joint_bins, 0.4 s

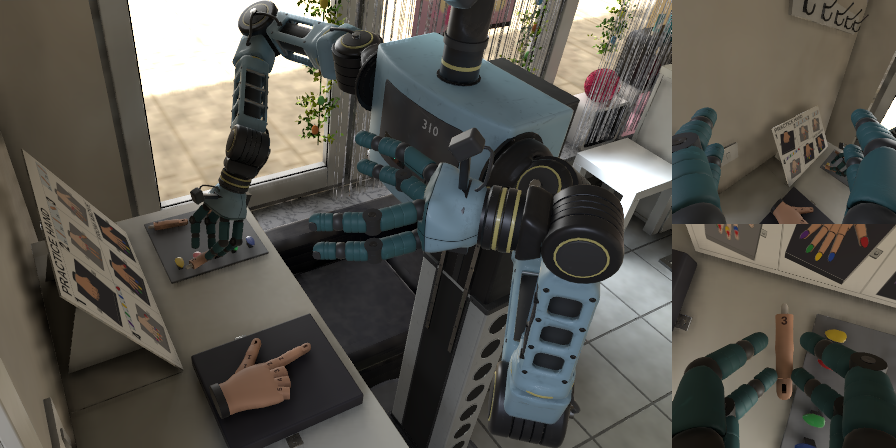R joints 77 82 -109 138 -142 54 -30, 394 -245 998, 46 11 -88, 23 -97 0, 27, tips 19 -21 132, 19 22 131, -19 14 130, -19 -14 131. L joints 38 33 28 129 -86 91 -86, 412 229 1451, 61 -79 -10, -78 -62 11, 112, tips 19 66 131, 19 -66 131, -19 -66 131, -19 66 131. Torso joints 842. Base. Camera 695 619 1804, -44 -63 -63, -85 53 6

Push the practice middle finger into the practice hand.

124 32 139 106 126 188 203 60 128 128 128 128 128 128 128 128 128 128 128 128 128 128 128 128 128 128 128 255 128 128 128 128 128 128 128 128 128 128 128 128 128 128 128 128
